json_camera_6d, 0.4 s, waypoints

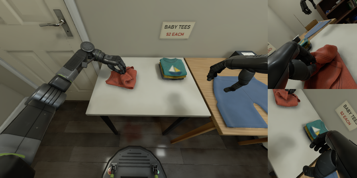R 325 -23 357, 0 59 81, -49 -70 52, 49, tips 15 15 124, 21 79 125, 4 79 125, -13 79 122, -27 82 109. L -74 -97 579, 47 60 64, -85 14 50, 0, tips 16 -49 121, 21 -59 126, 3 -53 124, -13 -49 122, -28 -51 109. Base. Camera 1238, 0 -59 -80
{"right": {"position": [0.325, -0.023, 0.357], "rotation": [-0.873, 0.396, -0.286, -0.488, -0.703, 0.517], "gripper": 0.049, "thumb": [0.015, 0.015, 0.124], "index": [0.021, 0.079, 0.125], "middle": [0.004, 0.079, 0.125], "ring": [-0.013, 0.079, 0.122], "little": [-0.027, 0.082, 0.109]}, "left": {"position": [-0.074, -0.097, 0.579], "rotation": [-0.217, 0.786, -0.579, -0.853, 0.136, 0.504], "gripper": 0.000, "thumb": [0.016, -0.049, 0.121], "index": [0.021, -0.059, 0.126], "middle": [0.003, -0.053, 0.124], "ring": [-0.013, -0.049, 0.122], "little": [-0.028, -0.051, 0.109]}, "base": [0.000, 0.000, 0.000]}

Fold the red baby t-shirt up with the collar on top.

{"right": {"position": [0.325, -0.023, 0.356], "rotation": [-0.873, 0.396, -0.286, -0.488, -0.703, 0.517], "gripper": 0.049, "thumb": [0.015, 0.015, 0.124], "index": [0.021, 0.079, 0.125], "middle": [0.004, 0.079, 0.125], "ring": [-0.013, 0.079, 0.122], "little": [-0.027, 0.082, 0.109]}, "left": {"position": [-0.089, -0.097, 0.583], "rotation": [-0.217, 0.784, -0.581, -0.869, 0.116, 0.481], "gripper": 0.000, "thumb": [0.020, -0.077, 0.103], "index": [0.019, -0.034, 0.115], "middle": [0.005, -0.044, 0.120], "ring": [-0.013, -0.050, 0.122], "little": [-0.028, -0.051, 0.109]}, "base": [0.000, 0.000, 0.000]}
